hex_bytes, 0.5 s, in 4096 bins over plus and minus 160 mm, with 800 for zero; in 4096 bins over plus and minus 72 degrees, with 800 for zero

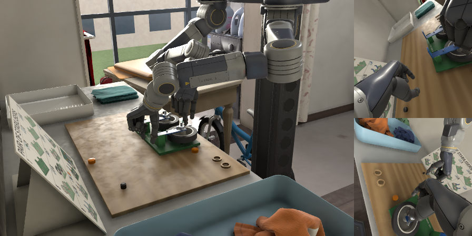R 26 430 1074, 0 100 1, -43 1 -90, 22, tips 15 21 124, 15 72 125, 7 43 74, -10 40 66, -21 39 59. L -105 436 944, 1 100 1, 70 0 -72, 16, tips 15 -25 124, 15 -69 125, 6 -44 74, -10 -40 66, -21 -39 60. Base. Camera 555, -1 37 93, 100 3 0

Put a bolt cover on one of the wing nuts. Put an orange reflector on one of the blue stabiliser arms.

9308E1AF18038077E4C54800800800800800800800800800800800800800800800282949A2F8077FD4F7D44800800800800800800800800800800800800800800800800800800
